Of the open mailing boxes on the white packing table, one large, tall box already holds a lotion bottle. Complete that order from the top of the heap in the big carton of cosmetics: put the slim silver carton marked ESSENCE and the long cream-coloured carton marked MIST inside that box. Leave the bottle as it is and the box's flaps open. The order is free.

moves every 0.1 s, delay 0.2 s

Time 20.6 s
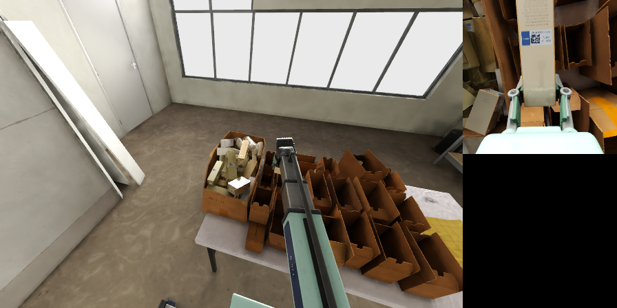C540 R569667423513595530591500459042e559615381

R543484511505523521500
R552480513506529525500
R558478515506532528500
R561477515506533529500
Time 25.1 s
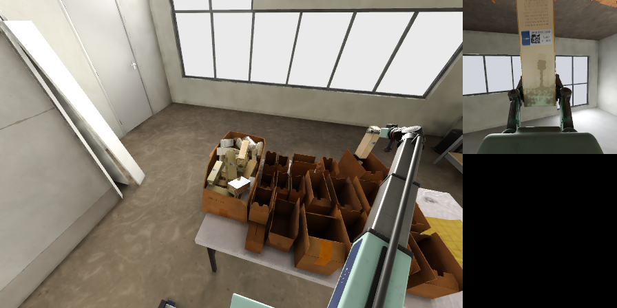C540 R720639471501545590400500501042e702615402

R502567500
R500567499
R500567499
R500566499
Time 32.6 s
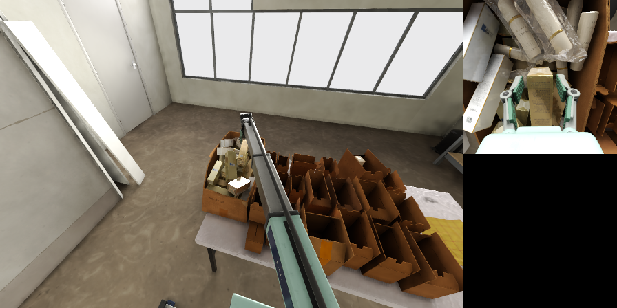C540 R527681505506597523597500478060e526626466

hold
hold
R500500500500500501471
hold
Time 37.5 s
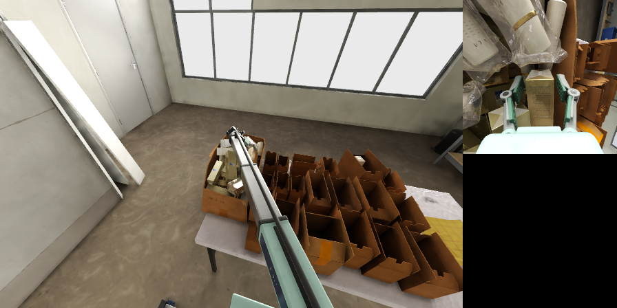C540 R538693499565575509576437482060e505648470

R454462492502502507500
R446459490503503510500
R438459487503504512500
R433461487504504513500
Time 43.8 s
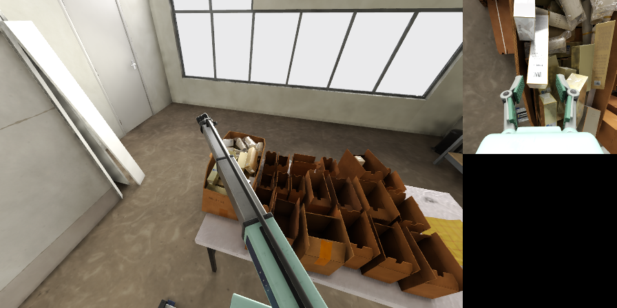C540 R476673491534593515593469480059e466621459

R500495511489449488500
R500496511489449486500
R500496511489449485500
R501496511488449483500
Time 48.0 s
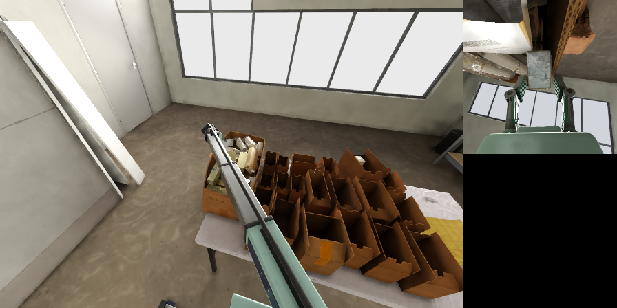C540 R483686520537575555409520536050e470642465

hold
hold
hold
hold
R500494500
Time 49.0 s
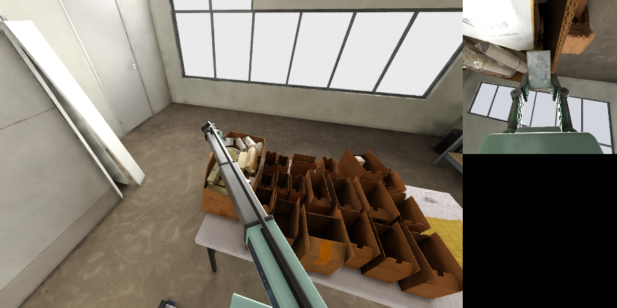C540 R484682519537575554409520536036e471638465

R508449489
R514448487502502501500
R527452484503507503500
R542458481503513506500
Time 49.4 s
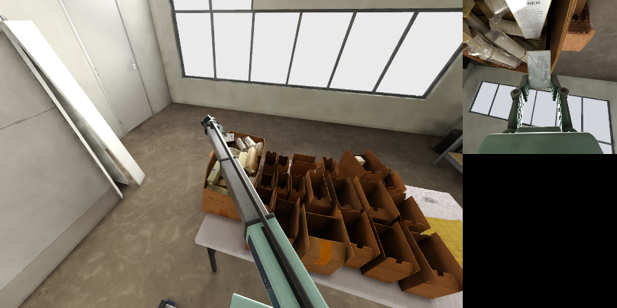C540 R486667516537575554409519536036e473624462

R558467478504518510500
R568475476505522512500
R574479475505524513500
R576481474505525513500
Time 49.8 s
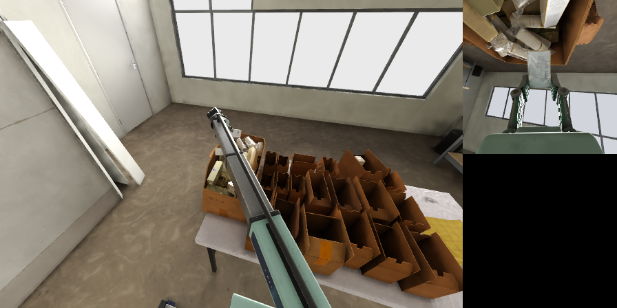C540 R502655509539577550415509552036e487612457

R577482474505525514500
R578482474506525514500
R577483474506526514500
R577484474505526513500
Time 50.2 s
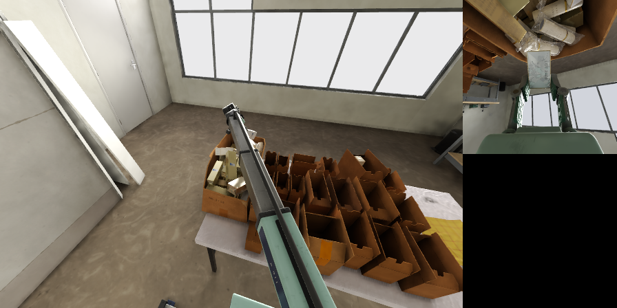C540 R528649501539581543434492574036e510605452

R577484474505526513500
R578485474505525513500
R578486474505525514500
R578486474505525514500
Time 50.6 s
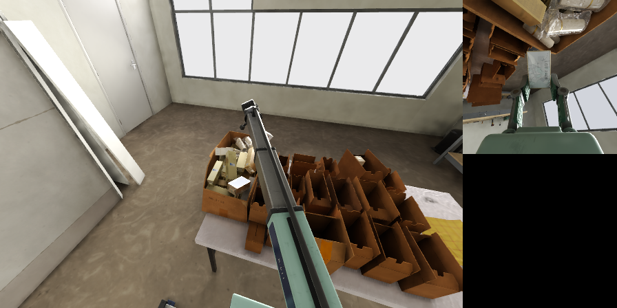C540 R554644492538585537461479590036e534599447

R577486474505526514500
R577486474505526513500
R577487474505526513500
R578487474505526513500
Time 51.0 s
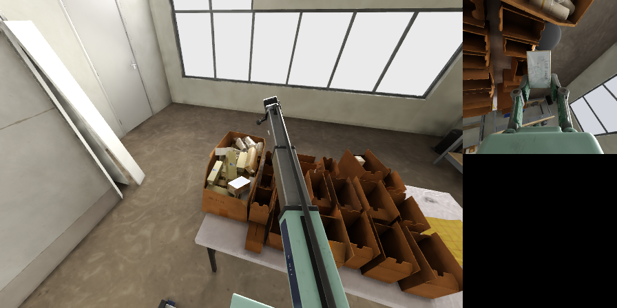C540 R580639484533589531493470595036e559593441

R578488473505526513500
R578489474506526513500
R578490474506526514500
R578490474505525514500
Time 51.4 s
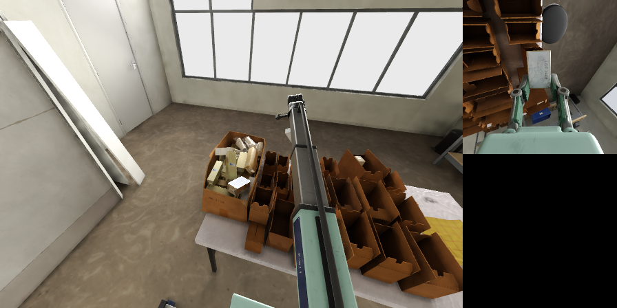C540 R606636475527592527526466590036e585588435

R578489474505525514500
R578490474505525513500
R577490474505526514500
R578492474505526514500
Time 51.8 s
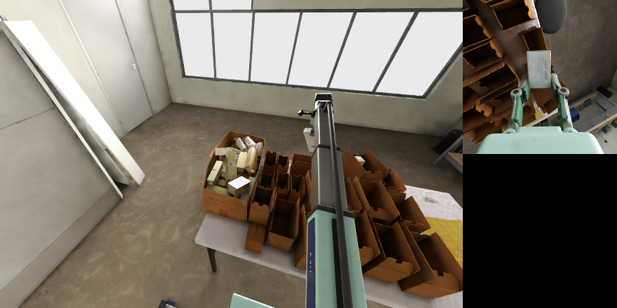C540 R632632466519595526557468576036e613584428

R578492474505526514500
R578493474505526514500
R578493474505526514500
R578493475505526514500
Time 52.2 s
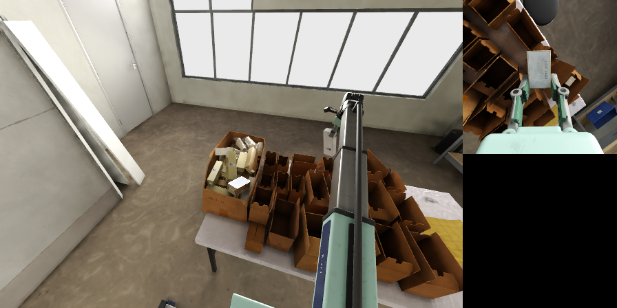C540 R658630458511596527581476553036e640581421

R576494475505525513500
R573495476505524513500
R565496478504521511500
R556497482504519510500
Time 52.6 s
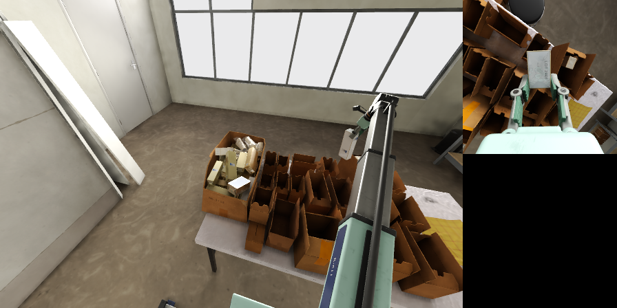C540 R680628450504595530595487529036e661580414

R544497486503515508500
R533498489502511506500
R521498492501507503500
R511499496501504502500
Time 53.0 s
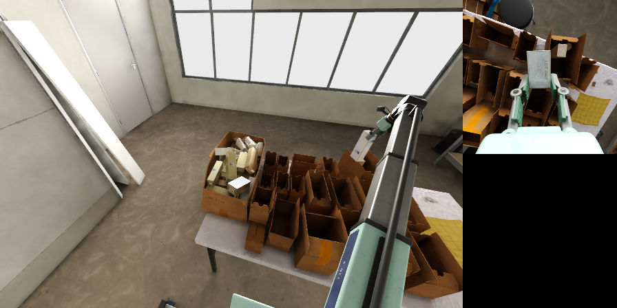C540 R700628444499594533600498507036e684579406

hold
hold
hold
hold
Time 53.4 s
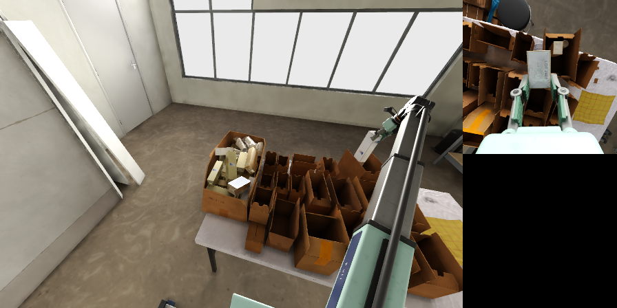C540 R702628443499594534600500504036e687579405

R517500501500501500500
R534503502500502500500
R552511503500504500500
R557521504501504500500
R546537503501504500500
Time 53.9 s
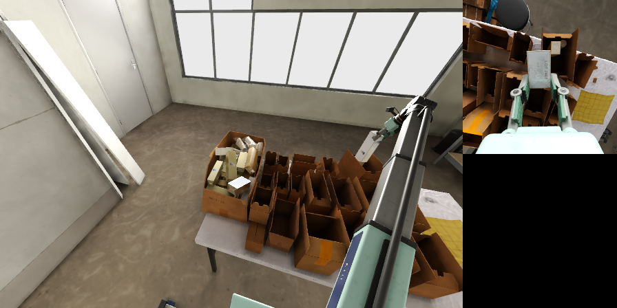C540 R709628443499594534600500502036e695581406

R530552502
R513563501
R504567500
R501568499
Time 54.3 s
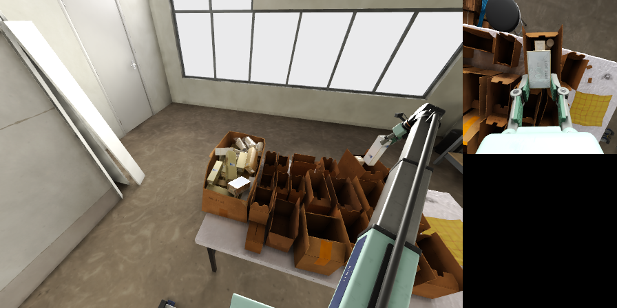C540 R723641445500594534600500498036e706594407

R500569499
R500569499
R499567499
R499563499
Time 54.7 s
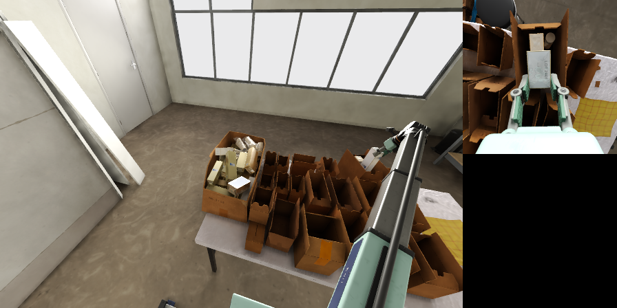C540 R724662444501594534600500498036e706610407

R499557500
R500547500
R500537500
R500527499
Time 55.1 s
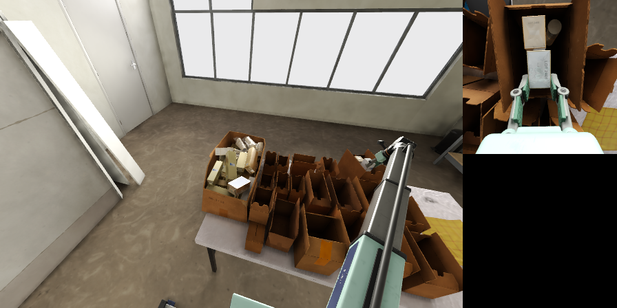C540 R724686444501594534600500498036e706633407

R500520499
R500512500
hold
hold
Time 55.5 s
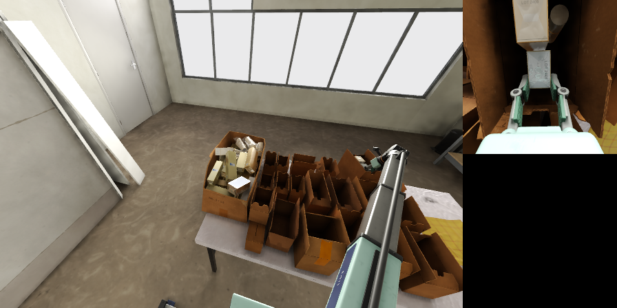C540 R724695444501594534600500498036e706640407

R499502500500500500520
hold
hold
R500500500
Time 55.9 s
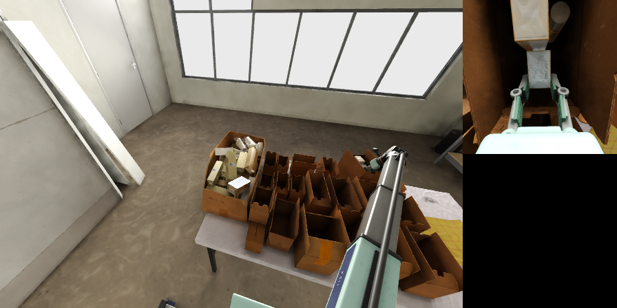C540 R724696444501594534600500498040e706641407

hold
hold
R500485495
R500470490
R500453486
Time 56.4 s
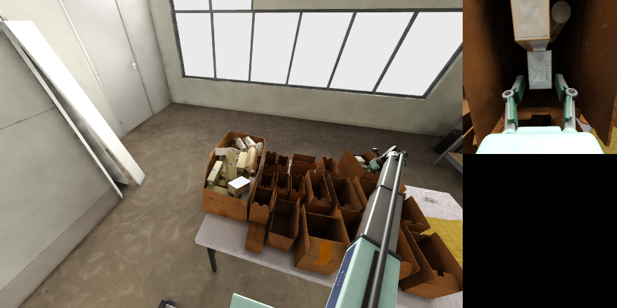C540 R724696444501594534600500498056e706641407

R500444486
R500439486
R500437487
R500442488
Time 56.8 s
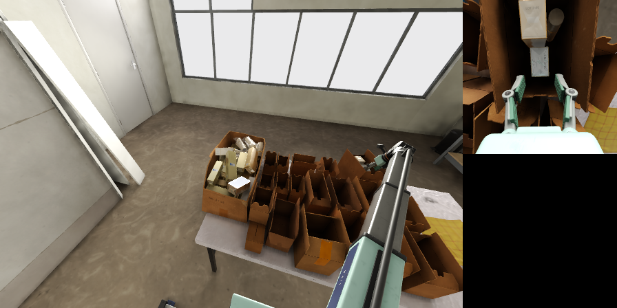C540 R724681440501594535600500498056e706625402

R500451490
R500469494
hold
hold
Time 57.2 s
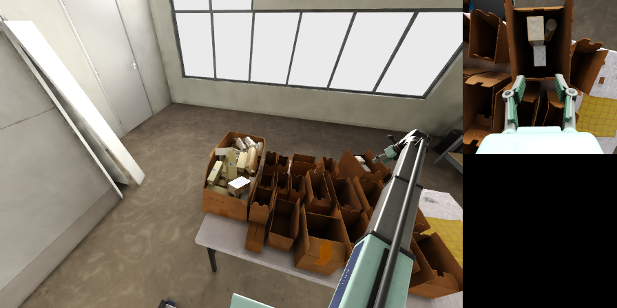C540 R724662436501594534600500498056e705610399

hold
hold
hold
hold
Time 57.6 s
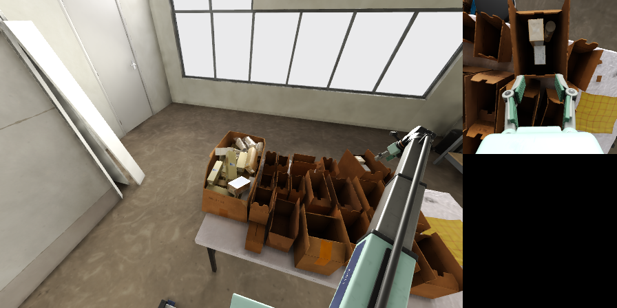C540 R724660436501594534600500498056e706609399

hold
hold
hold
hold
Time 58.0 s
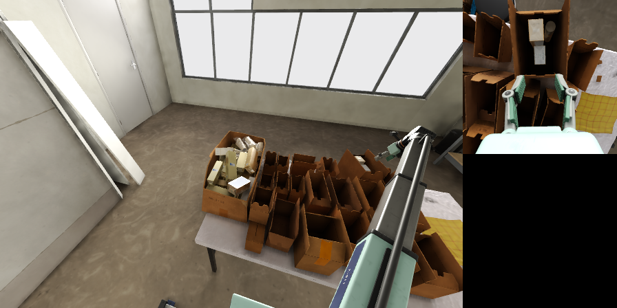C540 R724660436501594534600500498056e706609399

hold
hold
hold
hold
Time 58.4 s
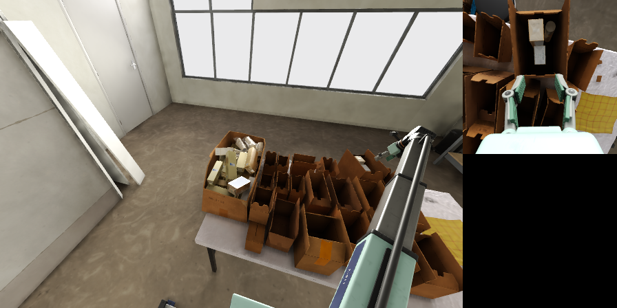C540 R724660436501594534600500498056e706609399

done
